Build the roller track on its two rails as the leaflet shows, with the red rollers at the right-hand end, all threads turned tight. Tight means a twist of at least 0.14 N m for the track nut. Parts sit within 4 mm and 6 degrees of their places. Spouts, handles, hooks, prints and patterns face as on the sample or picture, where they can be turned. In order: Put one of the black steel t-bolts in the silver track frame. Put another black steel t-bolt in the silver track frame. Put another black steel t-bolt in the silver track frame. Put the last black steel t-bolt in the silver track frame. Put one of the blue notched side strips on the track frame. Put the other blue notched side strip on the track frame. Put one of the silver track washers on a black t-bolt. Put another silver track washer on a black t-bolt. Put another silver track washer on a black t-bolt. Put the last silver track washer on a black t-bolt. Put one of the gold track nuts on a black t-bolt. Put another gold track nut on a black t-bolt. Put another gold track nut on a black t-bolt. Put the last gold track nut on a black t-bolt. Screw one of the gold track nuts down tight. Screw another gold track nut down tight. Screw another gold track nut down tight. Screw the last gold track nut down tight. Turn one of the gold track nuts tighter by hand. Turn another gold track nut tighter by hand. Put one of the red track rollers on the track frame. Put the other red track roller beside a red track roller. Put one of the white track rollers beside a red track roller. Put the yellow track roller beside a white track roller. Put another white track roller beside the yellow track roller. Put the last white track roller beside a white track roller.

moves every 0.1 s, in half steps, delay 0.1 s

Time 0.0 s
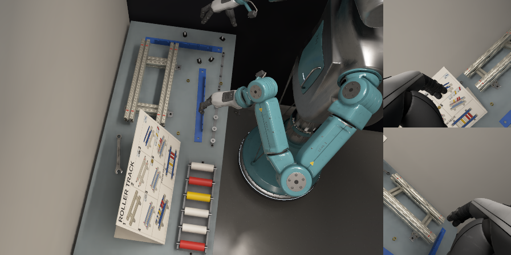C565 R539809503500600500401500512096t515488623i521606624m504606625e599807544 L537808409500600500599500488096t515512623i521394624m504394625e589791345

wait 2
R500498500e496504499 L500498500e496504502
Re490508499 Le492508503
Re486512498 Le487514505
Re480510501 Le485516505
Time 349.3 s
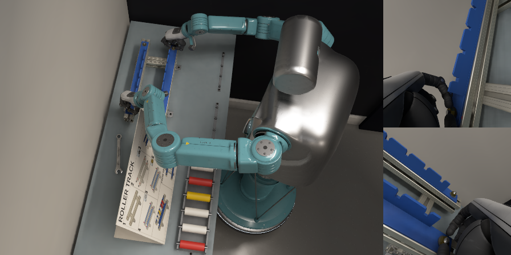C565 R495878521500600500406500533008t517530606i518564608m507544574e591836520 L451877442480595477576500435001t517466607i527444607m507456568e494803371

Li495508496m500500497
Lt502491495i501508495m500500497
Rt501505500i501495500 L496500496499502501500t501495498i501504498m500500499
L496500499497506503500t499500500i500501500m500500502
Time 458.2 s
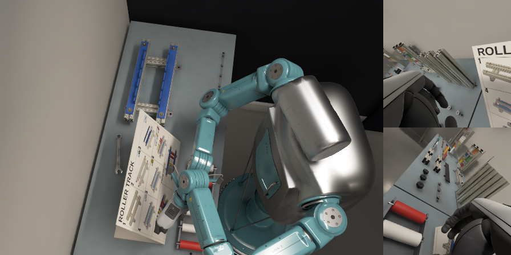C565 R511869335495599491457489410038t515520624i521574625m504574625e537841433 L496831320500600500559500581008t518470606i518436608m506456574e541779274

R524548389494456500500
R521542410494464500500e492476430
R513532436496476502500e484468450
R504518466496488502500e489478474
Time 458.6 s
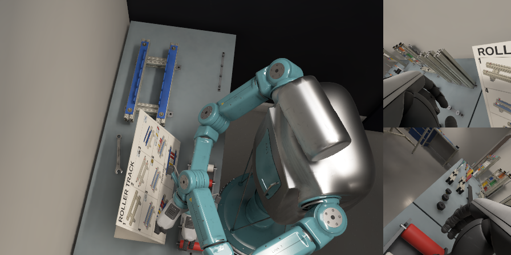C565 R516878314498599488484487402038t515520624i521574625m504574625e535837416 L496831320500600500559500581008t518470606i518436608m506456574e541779274

R501506487497496500500
hold
hold
R507518498e499500501
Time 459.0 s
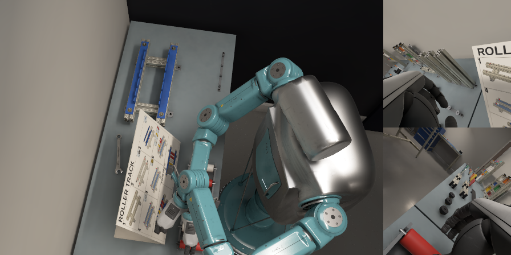C565 R516879311498599486488486402038t515520624i521574625m504574625e534834412 L496831320500600500559500581008t518470606i518436608m506456574e541779274

R513534498e496498502
R510538501e494494500
R504536501e493492499
R503534500e493490496
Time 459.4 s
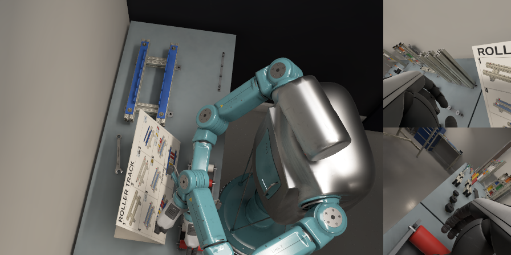C565 R518886311498599486487486402038t515520624i521574625m504574625e533834412 L496831320500600500559500581008t518470606i518436608m506456574e541779274

R501530499e494490495
R499516499
R500506500
hold
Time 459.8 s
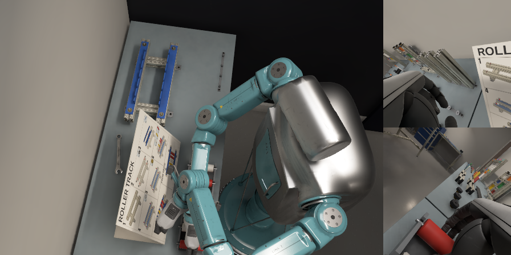C565 R518891311498599486487486402038t515520624i521574625m504574625e532832411 L496831320500600500559500581008t518470606i518436608m506456574e541779274

hold
Rt500502500i500498500m500497500
Rt500504500i500496500m500495500
Rm500495500
Rt500504500i500496500m500495500
Ri500496500m500495500
